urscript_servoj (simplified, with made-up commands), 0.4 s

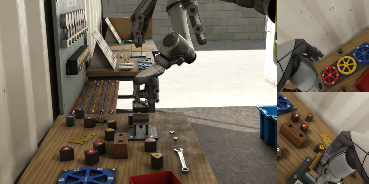R joints 87 64 -126 132 11 -54 116, 529 -192 974, 0 0 -100, 99 16 0, 1, tips 17 37 122, 19 61 123, 7 47 76, -11 44 69. L joints 86 102 -67 121 -92 67 -136, 498 342 1266, 0 0 -100, -100 0 0, 104, tips 9 10 133, 25 -112 135, 6 -113 135, -11 -113 131. Torso joints 830. Base. Camera 571 1071 1349, -1 -97 -25, -100 2 -2
right: servoj([1.5152, 1.1166, -2.2064, 2.3124, 0.1951, -0.9492, 2.0262])
right: rq_move(253)
right: set_thumb([0.017, 0.037, 0.122])
right: set_index([0.019, 0.061, 0.123])
right: set_middle([0.007, 0.047, 0.076])
right: set_ring([-0.011, 0.044, 0.069])
left: servoj([1.4990, 1.7880, -1.1741, 2.1199, -1.5989, 1.1732, -2.3719])
left: rq_move(0)
left: set_thumb([0.009, 0.010, 0.133])
left: set_index([0.025, -0.112, 0.135])
left: set_middle([0.006, -0.113, 0.135])
left: set_ring([-0.011, -0.113, 0.131])
set_torso([0.830])
set_base([0.000, 0.000, 0.0000])

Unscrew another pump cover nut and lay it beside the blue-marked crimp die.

right: servoj([1.5865, 1.1834, -2.2965, 2.0408, 0.0402, -0.0492, 1.3759])
right: rq_move(255)
right: set_thumb([0.018, 0.050, 0.117])
right: set_index([0.021, 0.050, 0.118])
right: set_middle([0.007, 0.047, 0.072])
right: set_ring([-0.011, 0.044, 0.064])
left: servoj([1.4994, 1.7839, -1.1744, 2.1158, -1.5997, 1.1756, -2.3729])
set_base([0.000, 0.000, 0.0001])
